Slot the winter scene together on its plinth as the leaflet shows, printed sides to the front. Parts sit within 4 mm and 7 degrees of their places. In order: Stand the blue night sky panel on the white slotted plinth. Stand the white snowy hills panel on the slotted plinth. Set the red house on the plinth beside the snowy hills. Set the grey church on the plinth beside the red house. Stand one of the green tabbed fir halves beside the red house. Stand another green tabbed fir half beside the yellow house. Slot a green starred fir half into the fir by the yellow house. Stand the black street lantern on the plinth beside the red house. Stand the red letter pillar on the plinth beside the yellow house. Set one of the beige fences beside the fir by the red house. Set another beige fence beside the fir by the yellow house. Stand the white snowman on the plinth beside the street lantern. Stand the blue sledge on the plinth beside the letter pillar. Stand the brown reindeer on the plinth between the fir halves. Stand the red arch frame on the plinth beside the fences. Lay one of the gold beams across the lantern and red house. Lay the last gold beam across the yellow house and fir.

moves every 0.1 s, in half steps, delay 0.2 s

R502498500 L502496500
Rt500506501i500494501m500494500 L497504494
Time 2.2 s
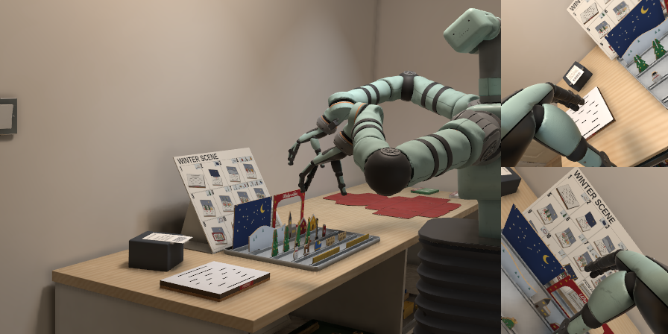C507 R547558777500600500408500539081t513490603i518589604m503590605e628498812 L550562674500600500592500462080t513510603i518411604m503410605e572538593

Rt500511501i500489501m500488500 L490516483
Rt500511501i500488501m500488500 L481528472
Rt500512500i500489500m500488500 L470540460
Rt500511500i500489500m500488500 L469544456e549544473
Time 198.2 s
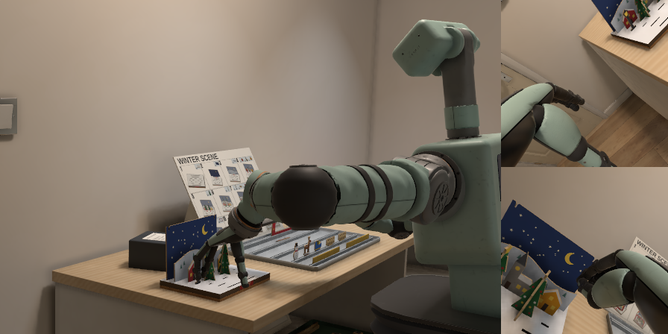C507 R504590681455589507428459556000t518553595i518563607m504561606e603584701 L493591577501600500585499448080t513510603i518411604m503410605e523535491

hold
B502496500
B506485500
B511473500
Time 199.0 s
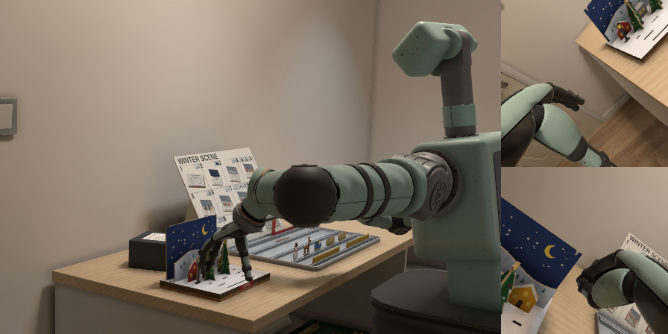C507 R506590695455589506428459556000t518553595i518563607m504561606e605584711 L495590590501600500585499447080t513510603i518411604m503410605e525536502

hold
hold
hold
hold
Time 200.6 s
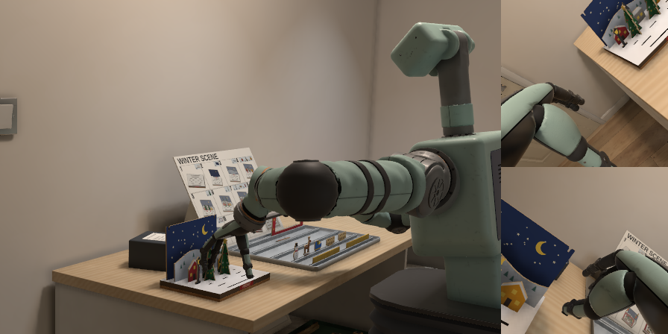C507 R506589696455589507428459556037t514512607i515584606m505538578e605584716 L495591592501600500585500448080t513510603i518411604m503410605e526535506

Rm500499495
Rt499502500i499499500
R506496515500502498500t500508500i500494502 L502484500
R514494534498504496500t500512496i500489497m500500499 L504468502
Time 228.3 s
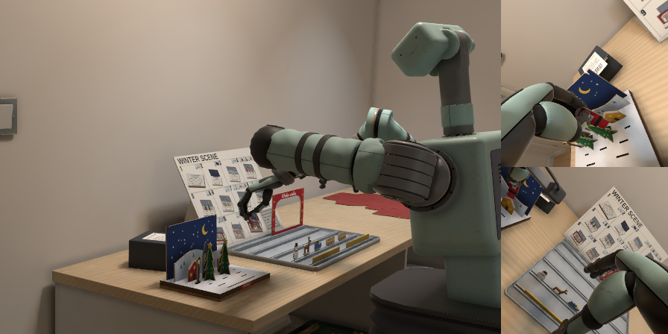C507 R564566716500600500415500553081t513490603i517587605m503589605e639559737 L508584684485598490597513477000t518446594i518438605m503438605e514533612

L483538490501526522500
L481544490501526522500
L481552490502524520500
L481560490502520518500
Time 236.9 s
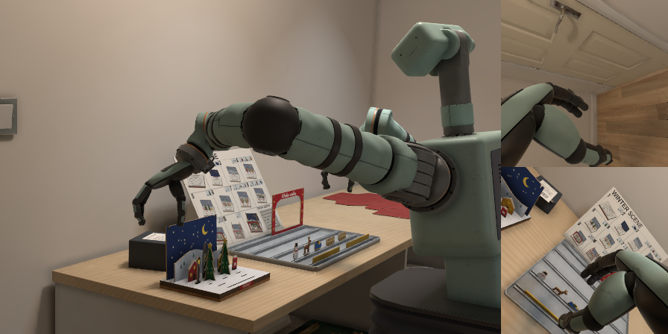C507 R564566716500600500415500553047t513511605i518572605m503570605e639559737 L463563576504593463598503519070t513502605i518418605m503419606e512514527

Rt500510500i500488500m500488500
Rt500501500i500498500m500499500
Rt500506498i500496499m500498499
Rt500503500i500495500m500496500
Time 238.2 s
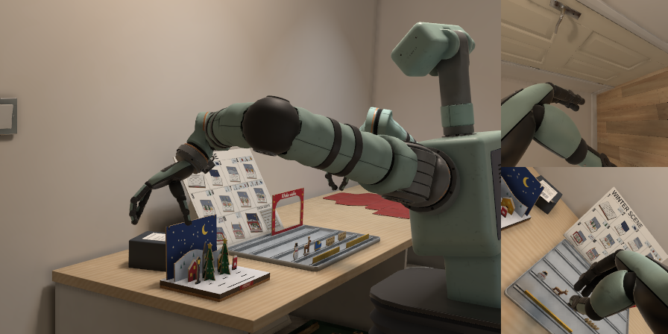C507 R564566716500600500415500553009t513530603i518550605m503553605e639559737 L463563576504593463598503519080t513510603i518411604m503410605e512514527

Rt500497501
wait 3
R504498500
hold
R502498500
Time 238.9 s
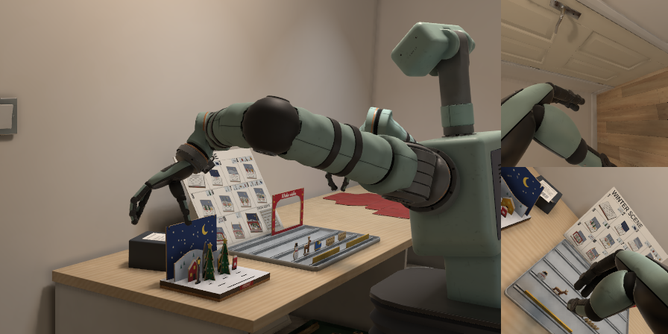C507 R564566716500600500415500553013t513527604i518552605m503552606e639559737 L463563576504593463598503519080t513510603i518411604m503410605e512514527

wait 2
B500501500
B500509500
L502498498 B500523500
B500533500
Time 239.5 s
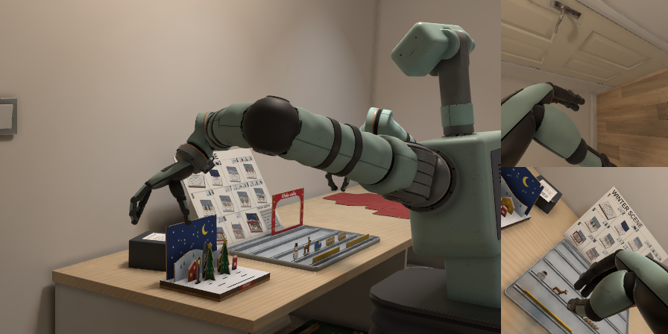C507 R564566716500600500415500553013t513527604i518552605m503552606e639560737 L463563576504593463598503519080t513510603i518411604m503410605e512514527

B500532500
B500521500
hold
hold
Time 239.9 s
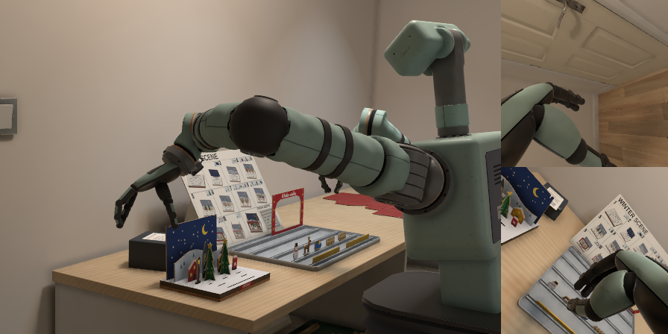C507 R556566703500600501415500553013t513527604i518552605m503552606e632560726 L455565563505593464598502520080t513510603i518411604m503410605e505514515

hold
hold
hold
hold
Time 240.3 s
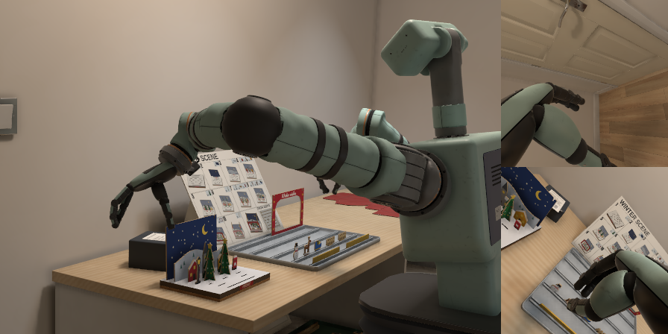C507 R558567706499600499415500553013t513527604i518552605m503552606e632560726 L457563566504593463598504519080t513510603i518411604m503410605e505514516

hold
hold
hold
hold
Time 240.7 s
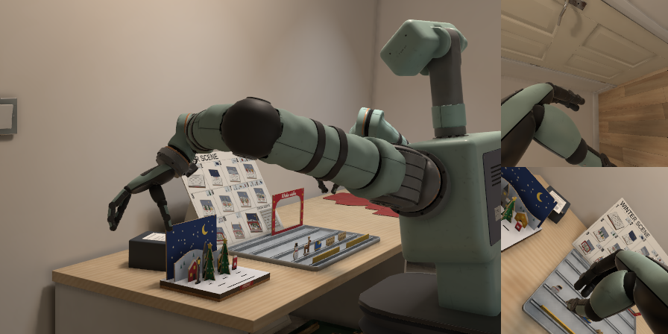C507 R556566704500600500415500553013t513527604i518552605m503552606e632560725 L456564564505593464598503519080t513510603i518411604m503410605e505514515

Re506488503
Re521460510
Re527440511
R502496498e527434509
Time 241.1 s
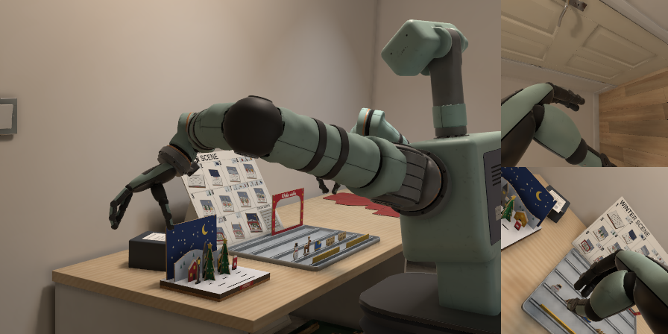C507 R557566705500600500415500553013t513527605i518552605m503552606e634555727 L456564565504593463598503519080t513510603i518411604m503410605e505514515

Re524434505
hold
hold
hold
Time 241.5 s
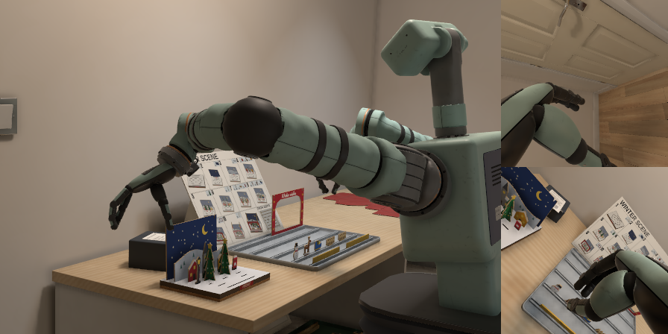C507 R557566704500600501415500553013t513527605i518552605m503552606e639543728 L456563565504593463598503519080t513510603i518411604m503410605e505514515

R504508519
R508520539
R513534562
R515544578502500502500
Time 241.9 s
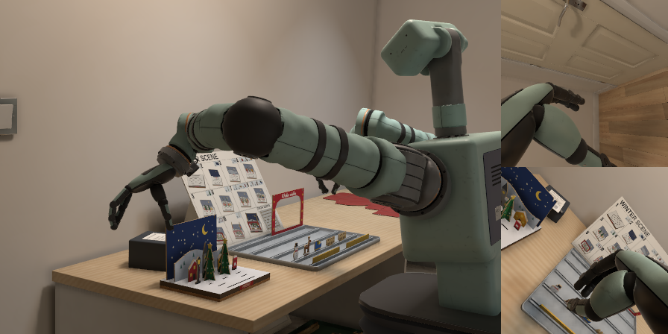C507 R557567706500600500415500553013t513527605i518552605m503552606e641544728 L456564565504593463598503519080t513510603i518411604m503410605e505514516

R514550586
R514554588502502502500
R514554588504502504500
R516554588
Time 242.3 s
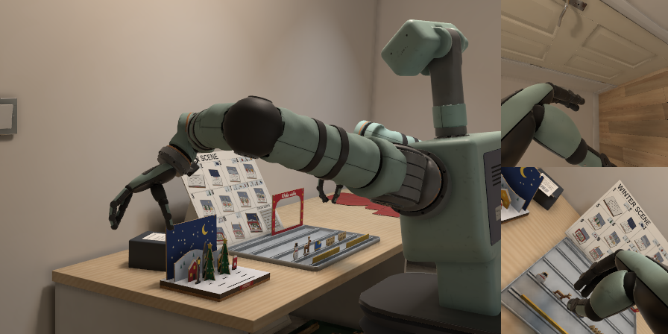C507 R559578724499600500415499553013t513527605i518552605m503552606e652554724 L456563565504593463598503519080t513510603i518411604m503410605e505514515

R516552590
R514552590504500502500e500546486
R514550590e491546487
R514550588504502502500
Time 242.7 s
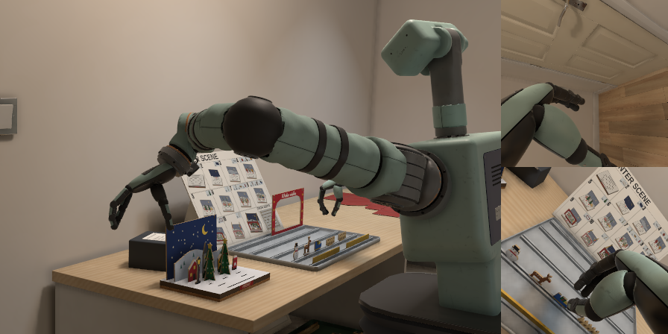C507 R562590745497600501415497553013t513527605i518552605m503552606e655563720 L456563565504593463598503519080t513510603i518411604m503410605e505514515

R512548576
R509546559
R506540535
R502530514
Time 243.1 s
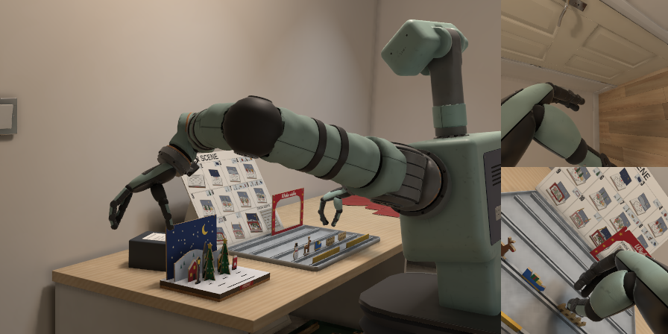C507 R565602763496600502416495554013t513527605i518552605m503552606e652569719 L456564565504593463598503519080t513510603i518411604m503410605e505514515

R500514504
R500502500
hold
hold
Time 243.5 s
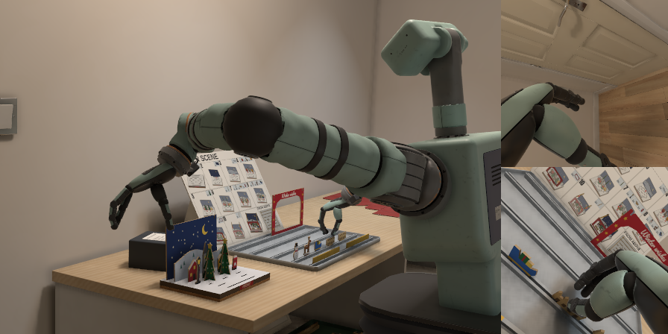C507 R566608767496600502416495554013t513527605i518552605m503552606e651572718 L456564565504593463598503519080t513510603i518411604m503410605e505514515

hold
hold
R500496498
R498494496
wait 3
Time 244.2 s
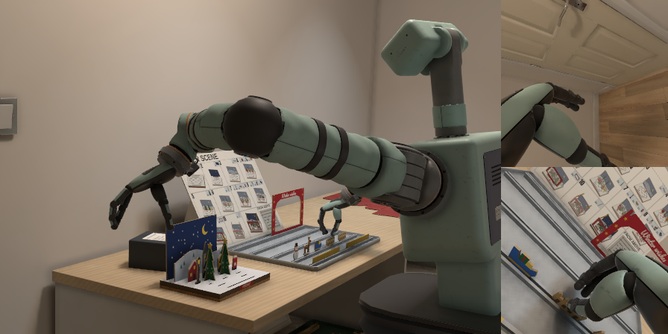C507 R565608766496600503416495554013t513527605i518552605m503552606e651572718 L456564565504593463598503519080t513510603i518411604m503410605e505514515

R504500500
R506504501500498500500
R506504501
R504506498
R502512498
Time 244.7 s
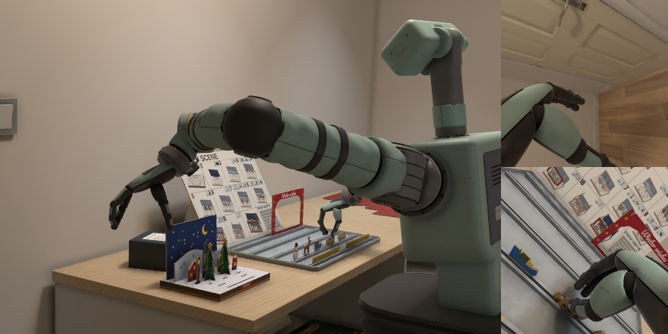C507 R566608767496600503415495553013t513527605i518552605m503552606e651572718 L456564565504593463598503519080t513510603i518411604m503410605e505514515

R500518498
R500520498
R502518498
R502510498
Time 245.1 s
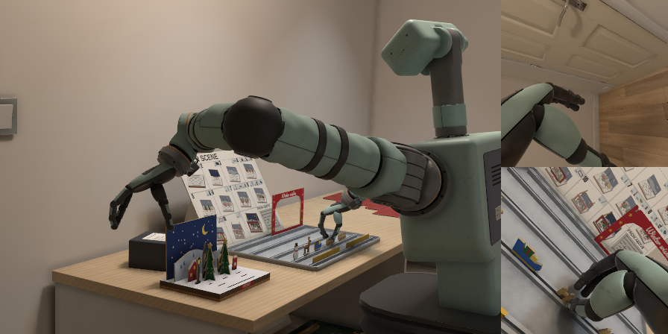C507 R566612767496600502415495553013t513527605i518552605m503552606e651574717 L456564565504593463598503519080t513510603i518411604m503410605e505514515

hold
hold
hold
Rt500505500i500496500m500494500
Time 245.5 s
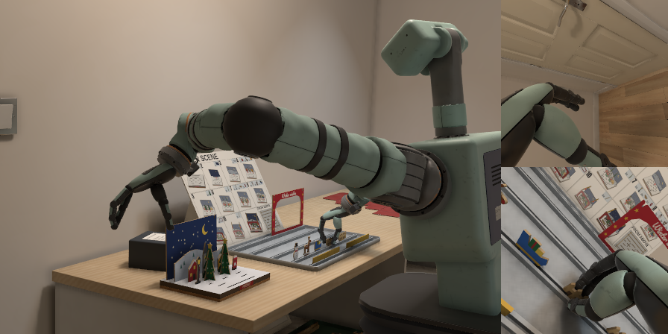C507 R566614767496600503415495553013t513527605i518552605m503552606e651575716 L456564565504593463598503519080t513510603i518411604m503410605e505514515

hold
Rt500505500i500495500m500494499
Rt500505500i500495500m500494499
Rt500505500i500495500
Rt499500500i500495500m500499500
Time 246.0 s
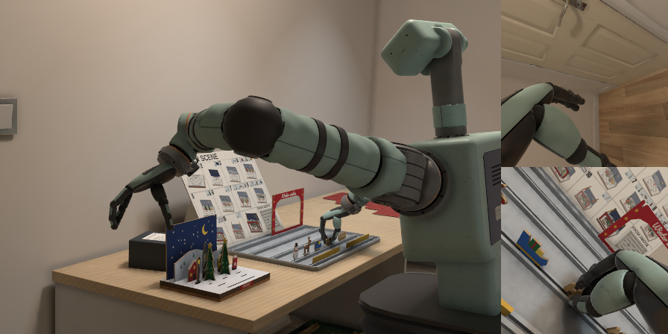C507 R566614767496600503415495553002t513532605i518547605m503545605e651575716 L456564565504593463598503519080t513510603i518411604m503410605e505514515

Rt500505498i500498499m500499499
Rt501510496i499496497m500497498
Rt502514495i499494496m500496498
Ri499494496
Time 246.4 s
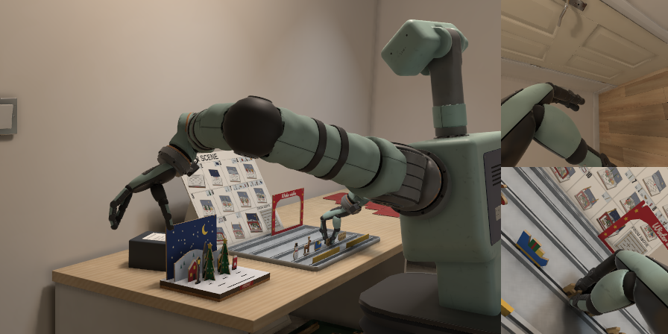C507 R566614767496600503415495553000t513533605i518544606m503545605e651575716 L456564565504593463598503519080t513510603i518411604m503410605e505514515

Ri500492497m501494498
hold
Rt501512496
hold
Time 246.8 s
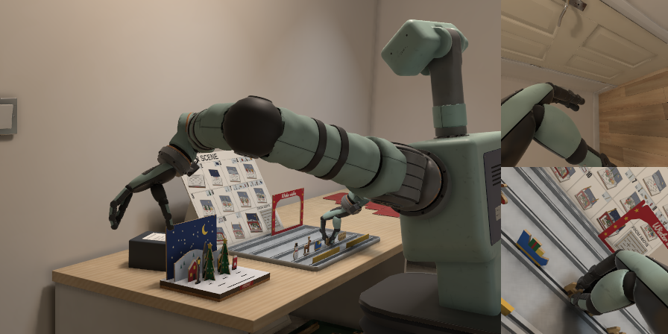C507 R566614767496600503415495553000t513534604i518544605m504544606e651575716 L456563565504593463598503519080t513510603i518411604m503410605e505514515

hold
Rt501513495m500495497
hold
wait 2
Ri498494497
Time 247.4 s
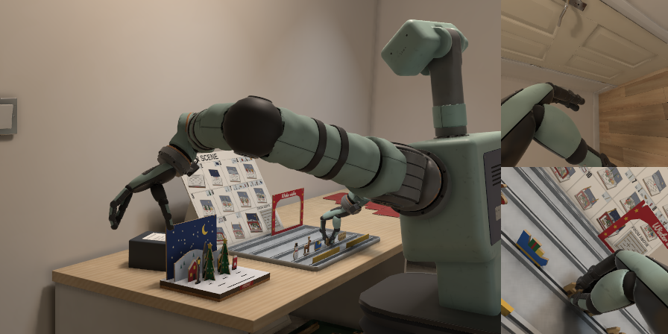C507 R566614767496600503415495553000t513534604i519544605m504544605e651575716 L456564565504593463598503519080t513510603i518411604m503410605e505514515

hold
hold
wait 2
R500476498
R498454496
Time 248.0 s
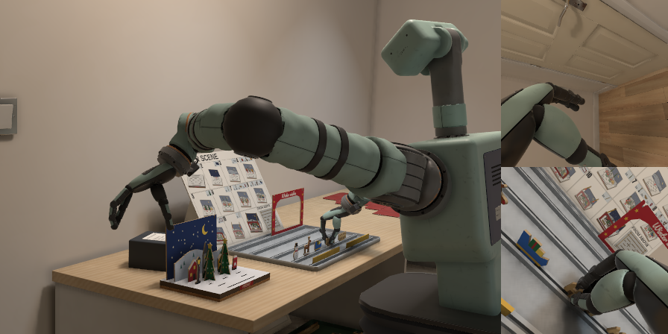C507 R566614767496600503415495553000t513534604i517545605m503545606e651575716 L456564565504593463598503519080t513510603i518411604m503410605e505514515

R492442485
R483440470
R468448446
R454458424e477500507
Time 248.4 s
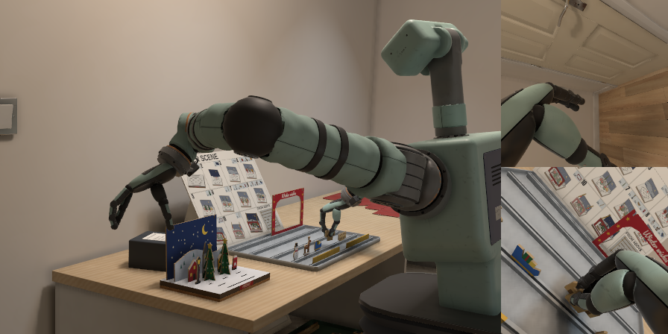C507 R564605764496600503415495553000t513534604i517545605m503544605e652570719 L456563565504593463598503519080t513510603i518411604m503410605e505514515

R447468415
R443474413
R444478411
R444480411
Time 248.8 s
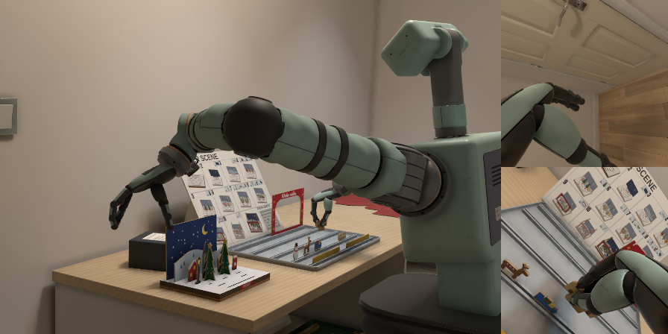C507 R554597748496600503415495553000t513534604i517545605m503544605e645570720 L456564565504593463598503519080t513510603i518411604m503410605e505514515

R444486411
R444490409e430522492
R444492409e427526488
R444494411498498502500
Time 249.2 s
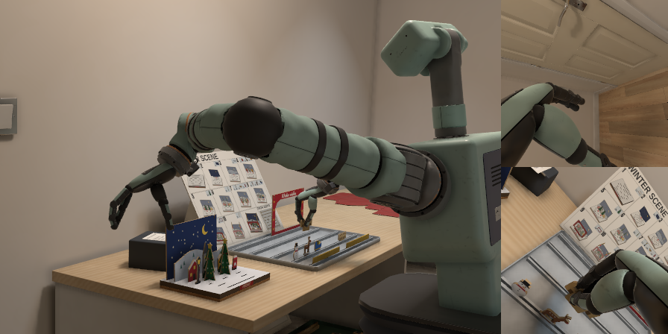C507 R541594729496600503415495553000t513534604i517545605m503544605e632573720 L456564565504593463598503519080t513510603i518411604m503410605e505514515

R444496411
R444496409
R444496409
R446494411
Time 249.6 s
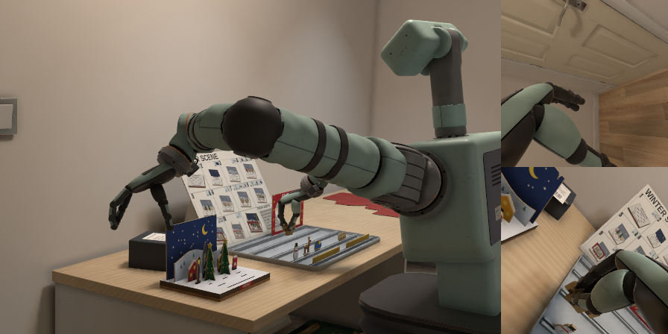C507 R528594709495600502415495553000t513534604i517545605m503544605e615577716 L456564565504593463598503519080t513510603i518411604m503410605e505514515

R446494411
R446496411500498500500
R446496411
R446494411
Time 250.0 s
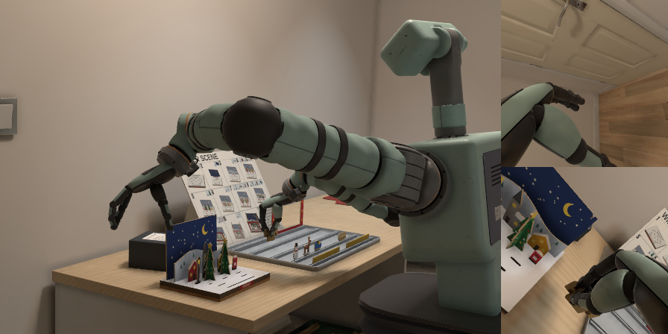C507 R515594689496600502415495553000t513534604i517546605m503544605e596578708 L456564565504593463598503519080t513510603i518411604m503410605e505514515

R446494411
R446496411
R448498412
R451500418
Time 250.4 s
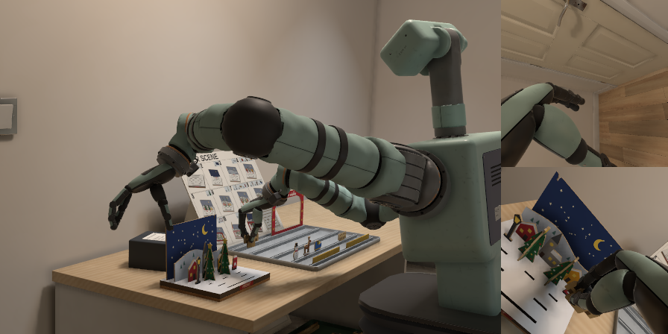C507 R502593669496600503415495552000t513534604i517546605m503544605e580577694 L456564564504593463598503519080t513510603i518411604m503410605e505514515

R459512433
R471526450
R485544472
R495556489
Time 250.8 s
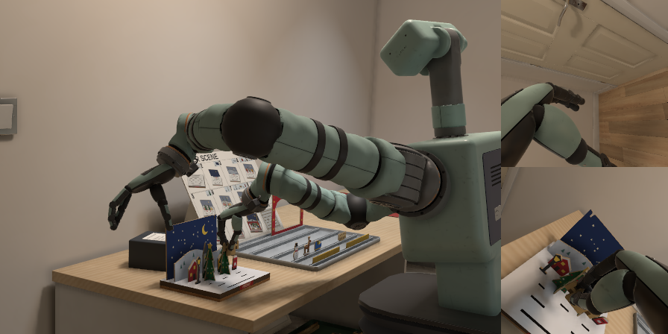C507 R492596653496600503415495552000t513534604i517546605m503544605e570576682 L456564564504593463598503519080t513510603i518411604m503410605e505514515

R500550498
R502534502e506504505
R504516500
R504502500
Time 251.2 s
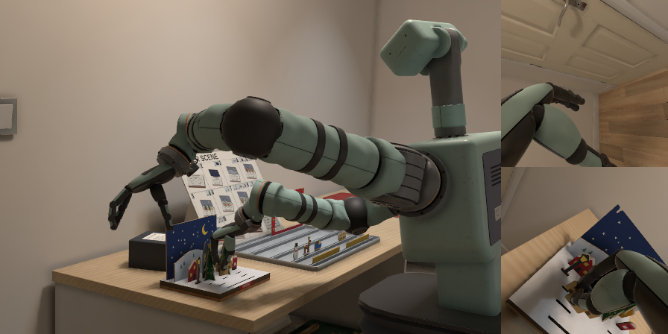C507 R490607650496600503415495552000t513534604i517546605m503544605e572578681 L456564565504593463598503519080t513510603i518411604m503410605e505514515

hold
hold
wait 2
R506498505
hold
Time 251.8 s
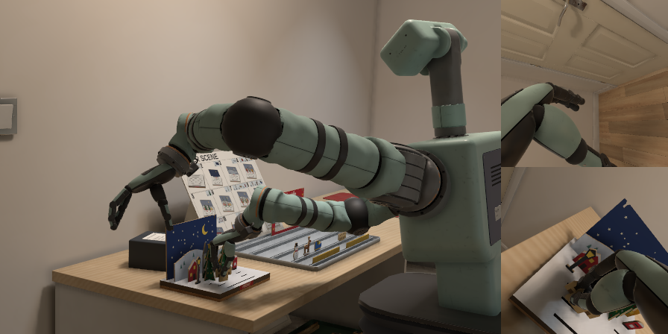C507 R490608650495600502415495552000t513534604i517546605m503544605e572578681 L456564564504593463598503519080t513510603i518411604m503410605e505514515

hold
hold
R502498500502496500500
R502498500504490500500
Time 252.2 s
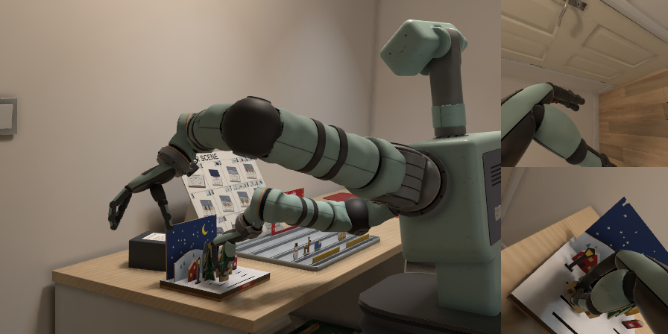C507 R490608650495600502415495552000t513534604i517546605m503544605e572578681 L456564564504593463598503519080t513510603i518411604m503410605e505514515

R502498500504490502500
R500498498504490502500
R500500498502492500500
R502500500502492500500
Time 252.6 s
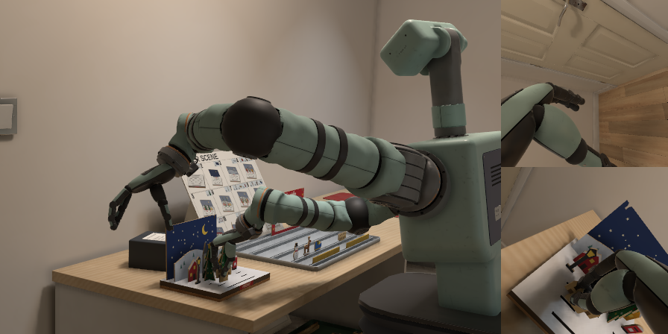C507 R490609651495600505412493547000t513534604i517546605m503544605e573578682 L456564564504593463598503519080t513510603i518411604m503410605e505514515

R502498500502494500500
R502498502502496500500
hold
R504500500500498500500
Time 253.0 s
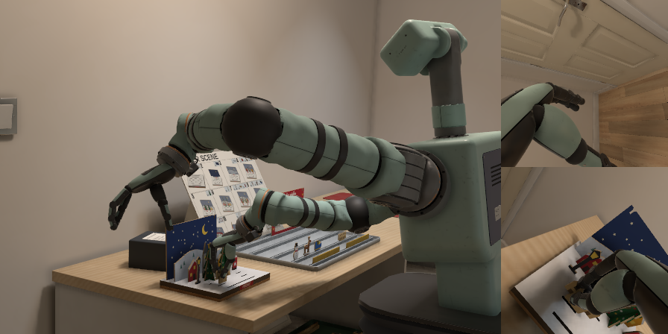C507 R490609650494600506409492542000t513534604i517546605m503544605e573577683 L456564564504593463598503519080t513510603i518411604m503410605e505514515

R504502500
R502502500
R502502500
R502504500
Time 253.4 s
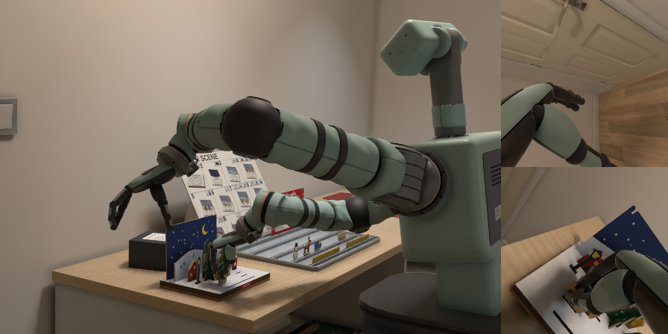C507 R490610650494600506409492540000t513534604i517546605m503544605e573578684 L456564564504593463598503519080t513510603i518411604m503410605e505514515

hold
R504498500
hold
hold
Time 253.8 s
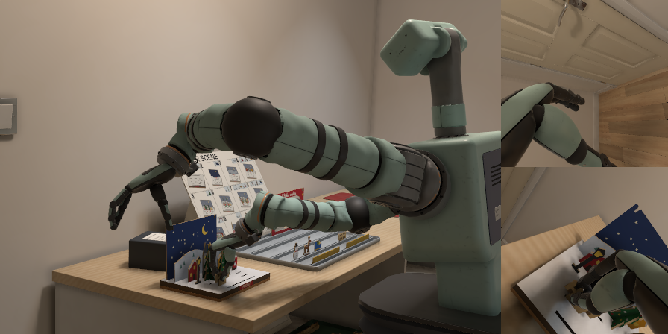C507 R489611650494600507409492540000t513534604i517546605m503544605e573578683 L456564564504593463598503519080t513510603i518411604m503410605e505514515

R504502500498500502500
R504508500496500504500
R504510500496500502500
R504510502
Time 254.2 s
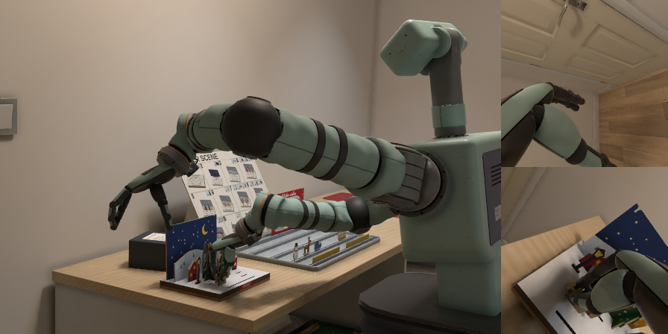C507 R489612650493600505409492540000t514534604i517546605m503544605e574579684 L456564564504593463598503519080t513510603i518411604m503410605e505513515

hold
hold
hold
Rt501510496
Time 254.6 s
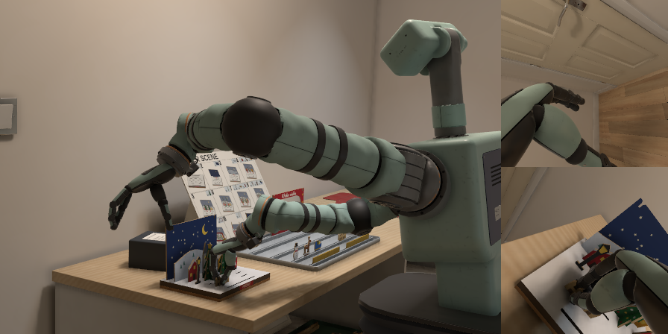C507 R490614650493600504409492541000t514535604i517546605m503544605e574579684 L456564565504593463598503519080t513510603i518411604m503410605e505514515

hold
hold
Rt500505499i500497499m500498499
Rt499500500i500501500m500501500
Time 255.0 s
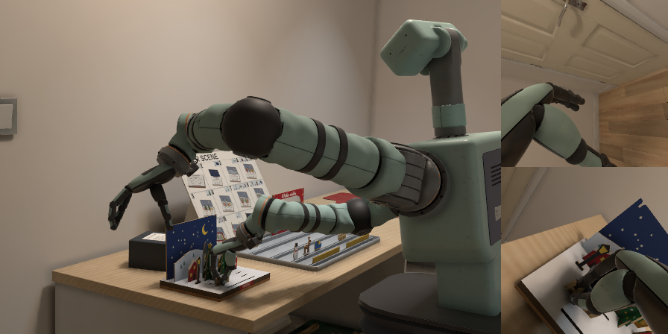C507 R490614650493600504409492541000t514534604i517546605m503544605e574579684 L456564564504593463598503519080t513510603i518411604m503410605e505514515

Rt500499500
Rt500498500i500501500m500501500
Rt500497500i500502500m500502500
Rt500496500i500503500m500503500
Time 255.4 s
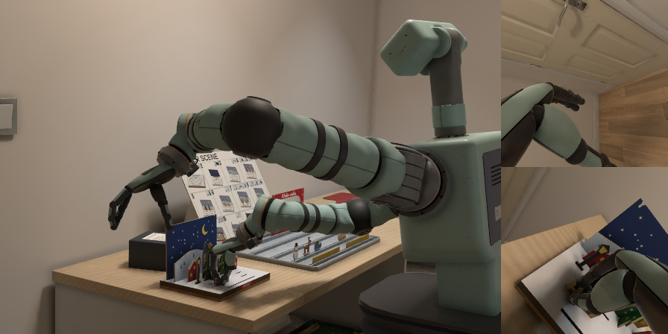C507 R490613650493600504409492541001t514534604i517548606m503546606e574579684 L456564564504593463598503519080t513510603i518411604m503410605e505514515

Rt500492500i500505499m500506499
Rt499491501i500503500
Rt499492501m500503500
Rt499493500
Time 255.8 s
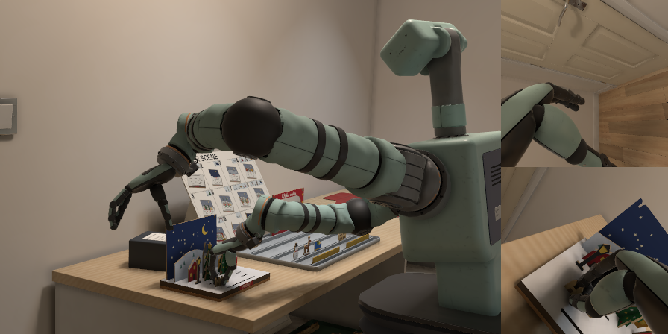C507 R490613650493600504409492541008t514530604i517551605m503550605e574579684 L456564564504593463598503519080t513510603i518411604m503410605e505514515

R502486500t499494501
R502464500
R504440500t500501501e487478507
R504424502t500504500e485472508
